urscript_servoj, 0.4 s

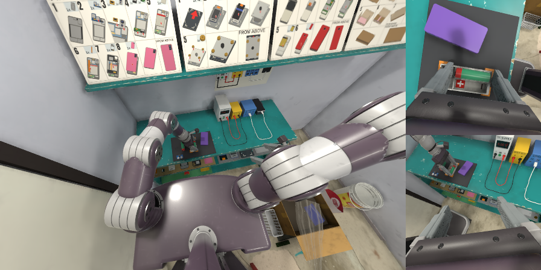R joints 77 5 35 132 63 46 9, 238 -321 326, 58 36 -73, 55 -84 3, 94. L joints -15 71 26 64 66 25 47, 474 -11 39, 3 -40 -92, -100 -8 1, 79. Torso joints 871. Base. Camera 10 -11 932, 51 -7 -85, -13 -99 0
servoj([1.3502, 0.0825, 0.6093, 2.2990, 1.1022, 0.8091, 0.1518]) # right
rq_move(0) # right
servoj([-0.2630, 1.2440, 0.4613, 1.1124, 1.1555, 0.4296, 0.8190]) # left
rq_move(39) # left
set_torso([0.871])
set_base([0.000, 0.000, 0.0000])

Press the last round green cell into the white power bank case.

servoj([1.3506, 0.0825, 0.6099, 2.2991, 1.1025, 0.8089, 0.1509]) # right
servoj([-0.2537, 1.1713, 0.4726, 1.1726, 1.1430, 0.4325, 0.8228]) # left
rq_move(20) # left
set_base([0.000, 0.000, -0.0002])
